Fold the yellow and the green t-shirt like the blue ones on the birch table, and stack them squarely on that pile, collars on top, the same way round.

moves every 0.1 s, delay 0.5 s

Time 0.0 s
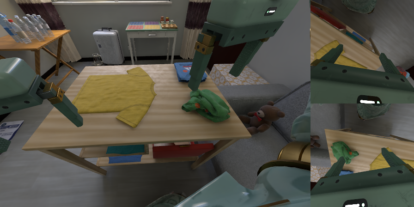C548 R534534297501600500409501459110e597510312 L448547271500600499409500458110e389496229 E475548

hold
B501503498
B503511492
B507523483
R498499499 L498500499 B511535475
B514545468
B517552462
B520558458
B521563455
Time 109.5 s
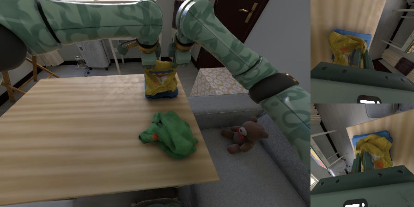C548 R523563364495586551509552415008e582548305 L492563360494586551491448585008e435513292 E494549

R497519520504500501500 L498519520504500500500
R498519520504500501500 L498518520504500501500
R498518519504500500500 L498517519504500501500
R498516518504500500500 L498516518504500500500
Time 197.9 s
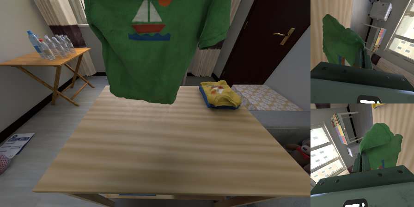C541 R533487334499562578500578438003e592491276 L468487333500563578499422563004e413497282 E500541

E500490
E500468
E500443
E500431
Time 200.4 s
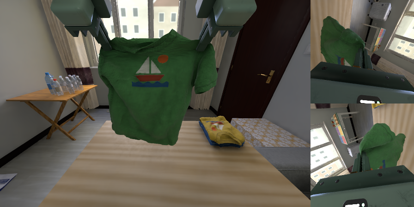C524 R532494332499563578500578437003e591498274 L468494331499562578500422562004e412504279 E500524

B489551501
B490547501
B491540501
B493529501
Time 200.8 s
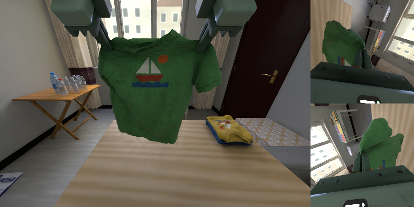C524 R532494331499562578500578438003e594498274 L468494331499562578500422562004e415504280 E500524

B496517501
hold
hold
hold
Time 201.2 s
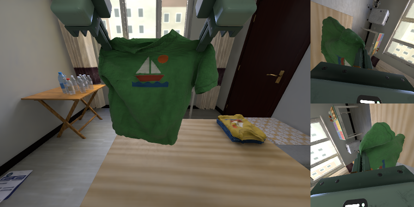C524 R532494331499562578501578438003e592498274 L468494331499562578500422562004e413505279 E500524

hold
hold
hold
hold
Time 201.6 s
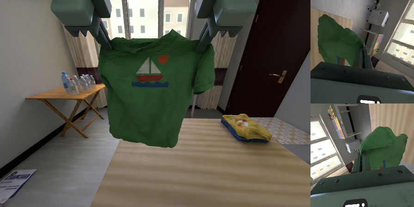C524 R532494331499562578501578438003e592498274 L468494331499562578500422562004e413505279 E500524

hold
E500502
E500518
E500541
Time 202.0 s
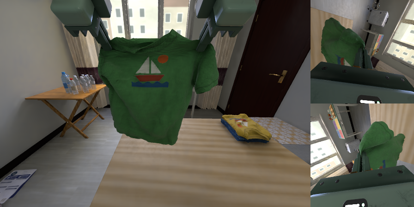C524 R532494331499562578500578438003e592498274 L468494331499562578500422562004e413504279 E500524

E500559
E500558
hold
hold
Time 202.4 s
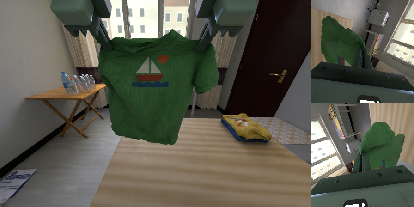C524 R532494331499562578500578438003e592498274 L468494331499562578500422562004e413504279 E500524

hold
hold
hold
hold
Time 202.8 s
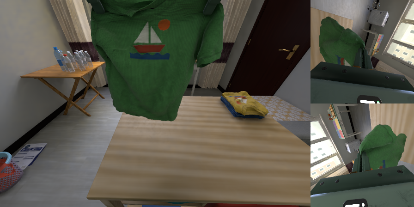C537 R532489333499562578500578438003e592492275 L468489332499562578500422562004e413499281 E500538

hold
hold
hold
hold
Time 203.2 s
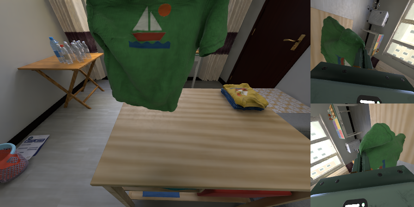C539 R532488333499562578500578438003e592492275 L468488333499562578500422562004e413498281 E500539

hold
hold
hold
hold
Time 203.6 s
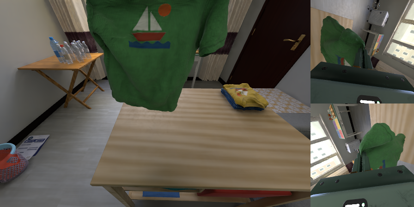C539 R532488333499562578500578438003e592492275 L468488333499562578500422562004e413498281 E500539

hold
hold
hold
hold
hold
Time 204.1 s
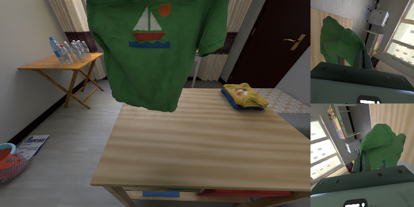C539 R532488333499562578500578438003e592492275 L468488333499562578500422562004e413498281 E500539

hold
R498499501501499500500 L498500497
R496500504501497500500 L495501495501499500500
R494500507501496500500 L493501492501498499500
R493501508502496500500 L493501491501497499500
R492501508502495500500 L493500490500496500500
R491501509502494500500 L492500489500496501500
R489500511502493500500 L492500488501497500500
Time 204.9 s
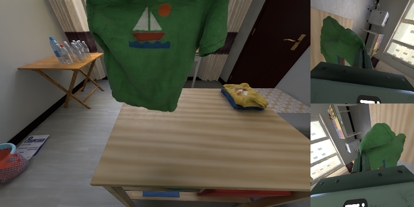C539 R532488334498562578501578438003e591492276 L467488332499562578500422562004e411498281 E500539

R487501512502493500500 L492501487501496500500
R486501513502493500500 L492502487500496500500
R485501513502492500500 L493501486501496500500
R483502514502492500500 L493501485501495500500
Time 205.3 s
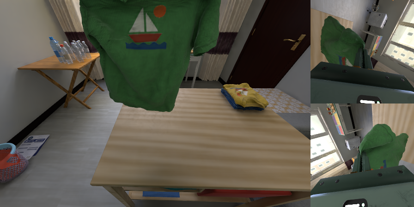C539 R529489337494561579505579439003e591495279 L465489329497561579497421561004e409497278 E500539

R482502514503491500500 L493501485501495500500
R480502514503491501500 L493501485501495500500
R479501514503491501500 L494502485501495500500
R477502514503490501500 L495502484500494500500
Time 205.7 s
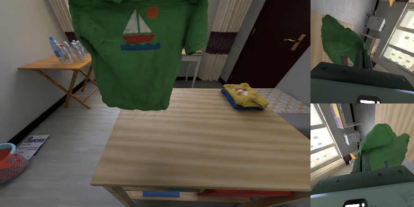C539 R523489343485559579511581442003e587500284 L462490324492561579493421560004e405494273 E500539

R476502514503490501500 L496502484500494500500
R475502514503490501500 L497501485501495500500
R474502513503490501500 L497502486501495500500
R473501512503490501500 L497502487501494500500
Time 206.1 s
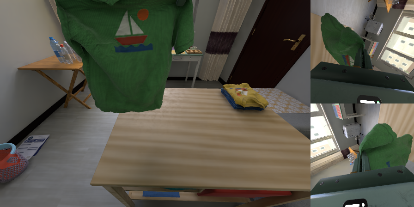C539 R517490348476557579518582446003e583504288 L459490318487559580489419558004e402491268 E500539

R473501512503490501500 L499502487501494500500
R472502511503490501500 L500501488501495500500
R471502510502490501500 L500502489501495500500
R471502509502491502500 L500502490501494500500e505492492
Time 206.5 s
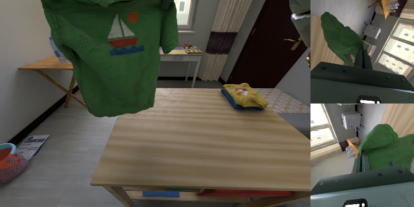C539 R506491354464554576524584452003e576508292 L457491312481558579485419556004e401487262 E500539

R472502508502491502500 L501501490501494500500
R473501507503491502500 L502501492501495500500
R473501506503491501500 L502501493501496500500e506495497
R473502505502492501500 L502502494501496500500e507497501
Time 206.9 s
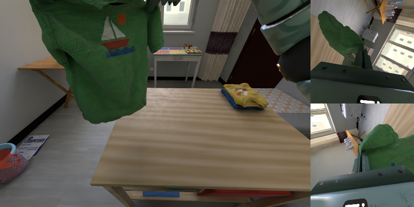C539 R493493360451551571531586460003e566512295 L457493307474557578480418553004e403482256 E500539

R474502505502492502500 L502502495501496500500e507497502
R476501504502492502500 L502501495500496500500e507497502
R477501502502493501500 L503501495500496500500e507497502
R478500501502494501500 L503501496501496500500e508497501
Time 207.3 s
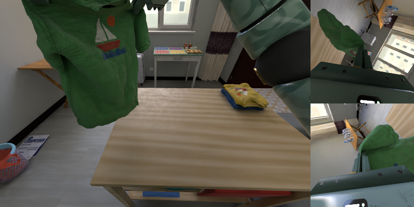C539 R483493363442548566534587465003e559513296 L457493304469556577476417551004e405479254 E500539

R480501501502494501500 L502501497501496501500e507497501
R483501501501495501500 L502501498500497500500
R484500501501496501500 L502501498500498500500
R486499501501496501500 L502500498501498500500
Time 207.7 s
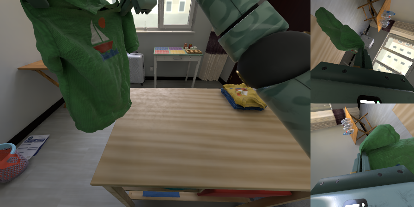C539 R471495366433546558536589472003e548514294 L458494302464555575473417548004e408478255 E500539

R488500500501497501500 L502500498501498500500e504499501
R493500500501498501500
L501499499
hold
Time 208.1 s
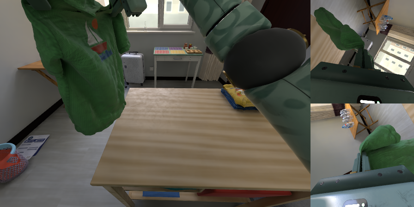C539 R464495366428544553537590476003e542513293 L459495302460554574471416546004e410477255 E500539

hold
hold
hold
hold
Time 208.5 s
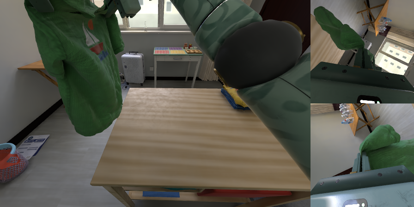C539 R459495366425543550538590479003e536511290 L459495302458554573470416545004e411476255 E500539

hold
hold
hold
hold
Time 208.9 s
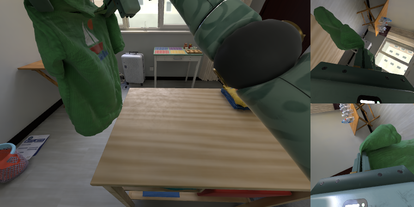C539 R459495366425543550538590479003e536511290 L459495302458554573470416544004e411476255 E500539

hold
hold
hold
hold
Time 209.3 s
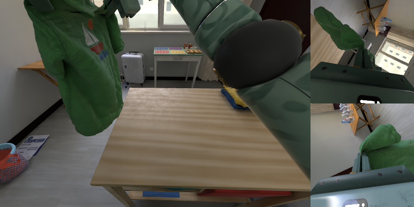C539 R459495366425543550537590479003e536511290 L459495302458554573470416544004e411476255 E500539

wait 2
R503504500500501499500 L503505498499500500500
R506510500 L505510498498500499500
R508514500499501498500 L508514499498500498500e504499501
R509515501 L509515499498500498500e505498500
R509516500499501498500 L509516498498500498500e506497500
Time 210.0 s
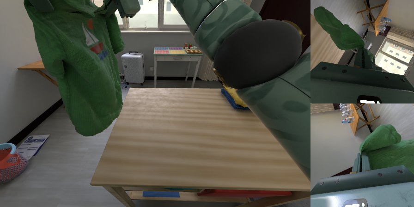C539 R459495366425543550537590479003e536511290 L459495302458554573470416544004e411476255 E500539

R510517500499501497500 L510517498497500498500
R511519500499501497500 L511518499497500498500
R512520500499500497500 L512519499497500497500
R513521500499501497500 L513520499497500496500
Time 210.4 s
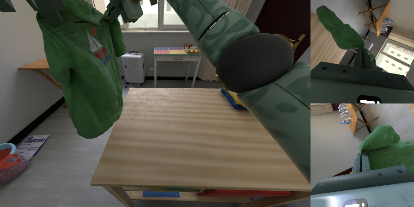C539 R461500366426545550539589478003e540514293 L461500302458556571468417546004e412476256 E500539

R514521500499501496500 L514521498497500497500
R515521500499501496500 L515521498497499497500
R516521500498501496500 L516521498497499496500e512505513
R517522500498501496500 L517521499496499496500e512506515
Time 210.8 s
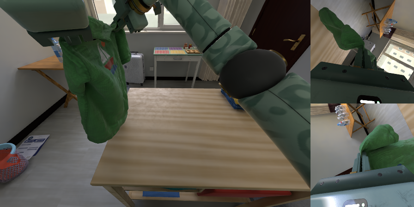C539 R465507367428548550542588477003e545520296 L465507302459559569466420548004e415476257 E500539

R518522500499501495500 L517522499496499496500e514506515
R519522500499501495500 L519522498497499495500
R519523500499501495500 L520522498497499495500
R520523500499501495500 L521522499497499494500
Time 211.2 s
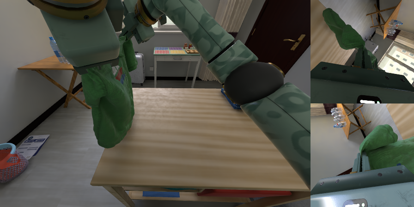C539 R470516366430552549546585475003e552527299 L471516302461564566461423551004e420477261 E500539

R522523500499501495500 L521523499497499494500
R522523500499501495500 L522523498497499493500
R522523500499501495500 L523522498497498493500
R523523500499501494500e520508499 L524523498497498493500e517513516
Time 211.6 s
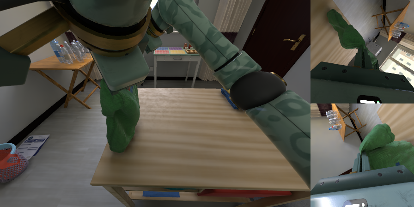C539 R477525367434557549551582473003e558532300 L478525302463569563456428553004e425479267 E500539

R524523500499501494500 L525523499497498493500e517515517
R525523500500501494500 L525522499497498492500e516515516
R525522499500501494500 L525521498498498491500
R525522499499501493500 L525521498498498491500
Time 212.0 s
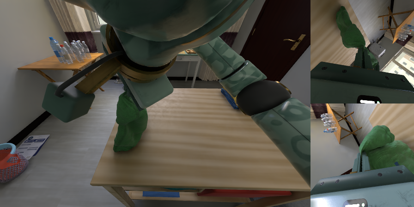C539 R486534367439562549556578472003e565537300 L486535302468574559448434555004e432482273 E500539

R526522500499501493500 L526522499497498492500
R526522500500500494500 L526521499497497492500
R526521500500500494500 L527520499497497491500
R526519499499500494500 L527519498497497491500e517519511
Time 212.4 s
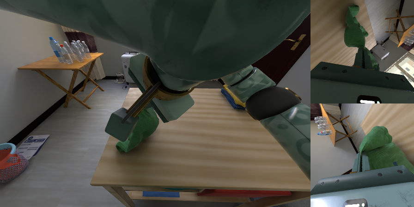C539 R497545367445568549562572470003e575542299 L497545302474579555439442554004e441489280 E500539

R526518499499501493500 L526518498497497492500
R526518500500501494500 L526517498497496492500
R526517500500500494500 L526516498497496492500
R525516499499500494500 L526516498497497492500
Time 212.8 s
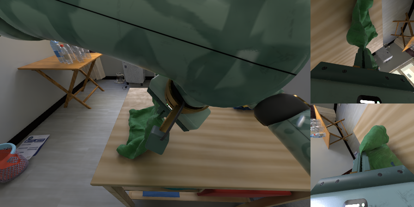C539 R506553367450572549568567470003e580545298 L506553302479583552432450553004e446493283 E500539

R525515499499500494500 L525515499497497493500e515519507
R524515499499500494500 L524514499497496493500e515523508
R524514500500500495500 L524513499497496493500
R523513500499500495500 L523512499497496493500
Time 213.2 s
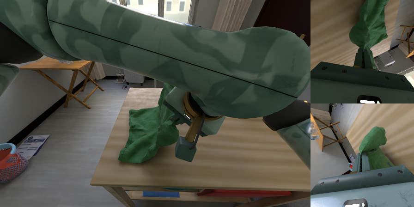C539 R516560367456576548573561469003e587548296 L517560302486587547424460551004e453500287 E500539

R522511499499500495500 L522511499497496494500
R521510499499500495500 L521510498497496495500
R520510499500500496500 L520510498497497495500
R519509500500500496500 L519508499497497495500
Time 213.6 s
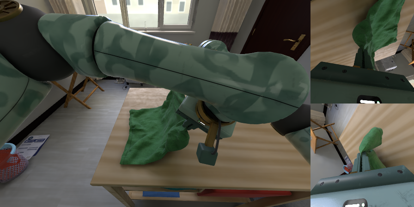C539 R526566367462580547578555469003e592550294 L527567302491590543418469548004e460507290 E500539

R517508499500500496500 L518508499497497496500
R516507499499500496500 L517506499497497496500
R514506499499500497500 L515506499498497496500
R509503499 L509503499
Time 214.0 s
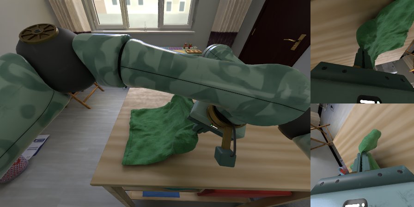C539 R535571367467583545581549469003e596551292 L535571302495592539413477543004e466512290 E500539

hold
L501499498
hold
hold
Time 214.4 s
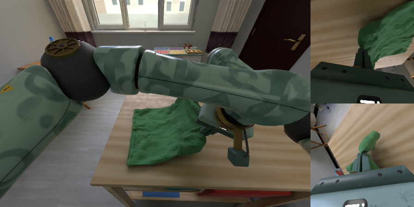C539 R543575367471585544584545468003e600552289 L543575302499594535409484539004e472517289 E500539

hold
hold
hold
hold
hold
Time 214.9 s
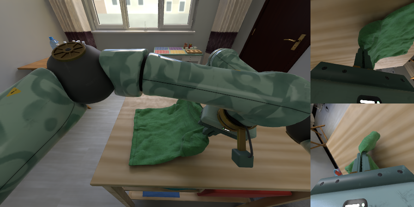C539 R544575367472585544584544468003e601552289 L544575302500594535409485539004e473517289 E500539

hold
R499500500 L499499499 B500499500
R497500500 L497499499 B500497500
R495500500 L495499499 B500496500
R494499500 L494500499499500500500 B500494500
R491499500 L492500499 B500492500
R490499500 L490499499 B500490500
R489499500 L489499500 B500489500
R488499500 L488499499e487501505 B499488500
R486500500 L486499499 B499487500
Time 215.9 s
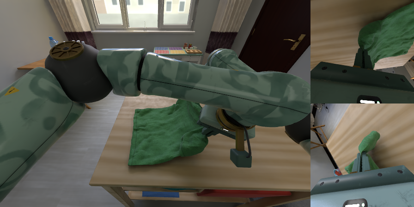C539 R543575367472585544584544468003e600553289 L543575302500594535409485539004e472517289 E500539

R485499500 L485499499 B500486499
R484499500 L484500500 B500484499
R484500500 L484500500 B500483500
R483499499 L484499499 B499483500
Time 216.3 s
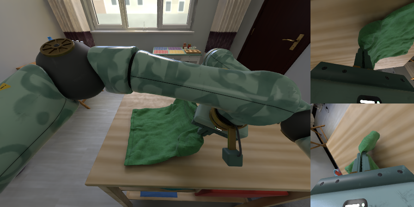C539 R539575367472585544584544468003e598552291 L539575302500594534409485539004e468516291 E500539

R482499500 L483499499 B499483500
R482499500 L482499499 B500483500
R483499500 L483499500 B500483500
R484499500 L483499500 B500484500
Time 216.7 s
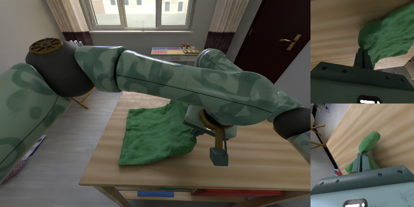C539 R532575367472585544584544468003e594552293 L532575302500594534409485539004e461516293 E500539

R483499500 L484499499 B499484500
R484499500 L484499499 B500484500
R485500500 L485500500e487502502 B500485500
R487500500 L487500500e488503502 B500487500
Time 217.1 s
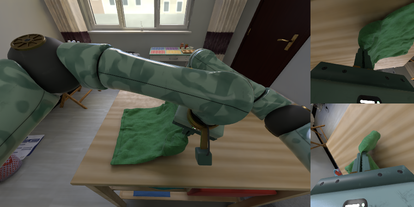C539 R525575367472585544584544468003e589552295 L526575302500594534409485539004e455515294 E500539

R487500500 L487500499 B499488499
R488498499 L488498498 B499489500
R490499499 L491499499 B500490500
R493499500 L492499500 B500492500
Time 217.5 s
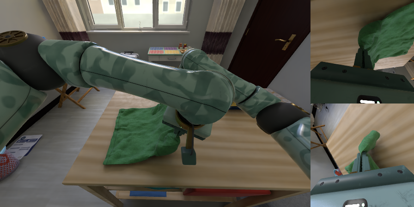C539 R519575367472585544584544468003e584551297 L519575303500594534409485539004e449514295 E500539

R494500501 L494500500 B500494500
R495499500 L496499498 B500496500
L497499498 B500497500
R499499500500500499500
